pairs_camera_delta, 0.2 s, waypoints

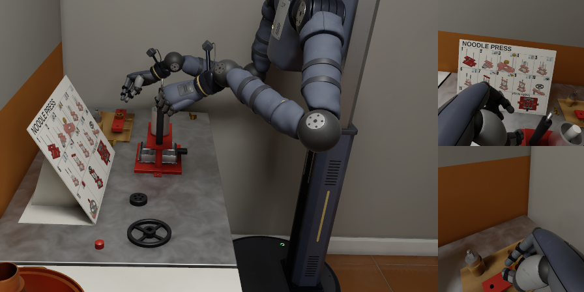R -342 -176 1736, -49 87 -12, -76 -35 55, 0, tips 15 37 124, 16 55 126, 6 44 74, -10 40 66, -21 39 59. L -146 -115 1356, -35 39 85, 90 -10 42, 18, tips 15 -24 124, 15 -70 125, 6 -43 74, -10 -40 66, -22 -39 59. Base. Camera 738, 9 -90 -42

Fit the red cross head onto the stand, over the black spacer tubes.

R: position x=+0 y=+0 z=+3 thumb thumb_x=+0 thumb_y=-2 thumb_z=+0 index index_x=+0 index_y=+2 index_z=-1 middle middle_x=+0 middle_y=-1 middle_z=+0 ring ring_x=+0 ring_y=+0 ring_z=+0 little little_x=+0 little_y=+0 little_z=+0 | L: position x=+0 y=+0 z=+0 grip=+1 thumb thumb_x=+0 thumb_y=+0 thumb_z=+0 index index_x=+0 index_y=+0 index_z=+0 middle middle_x=+0 middle_y=+0 middle_z=+0 ring ring_x=+0 ring_y=+1 ring_z=+0 little little_x=+0 little_y=+0 little_z=-1 | base forward=+0 left=+0 turn_left=+0.0
